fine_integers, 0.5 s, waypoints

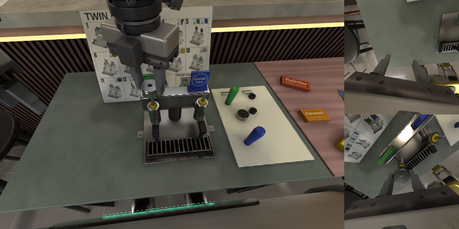R 339 17 217, 0 0 -100, -51 -86 0, 41. L 321 274 210, 0 0 -100, -34 -94 0, 59. Base. Head -6 55. Camera 112 -8 428, 57 -6 -82, -10 -99 0
33908,1745,21730,-30280,8304,56,4112,32121,27363,20994,30912,-5501,-26,5948,0,0,0,-1049,9611

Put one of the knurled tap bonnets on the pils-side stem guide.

33839,1750,19702,-30281,8303,53,3311,32118,27361,20997,30913,-5502,-25,5948,-12,3,0,-1076,9597
